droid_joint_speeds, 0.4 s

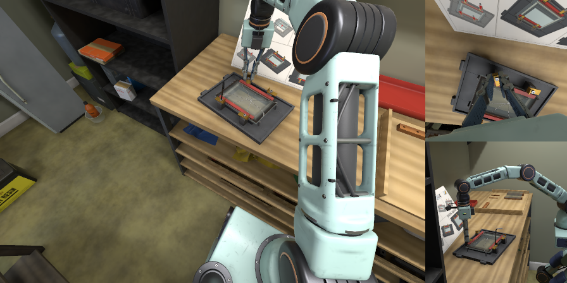R joints -28 49 10 53 -8 80 13, 569 345 947, 0 -1 -100, 40 -92 1, 15. Torso joints 271. Base. Head 30 58. Camera -21 170 1393, 46 27 -85, 51 -86 0

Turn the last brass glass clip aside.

[0.13, 0.01, 0.31, 0.03, -0.23, 0.00, -1.58, 1.00, 0.000, 0.000, 0.000, 0.000, 0.00, 0.00]
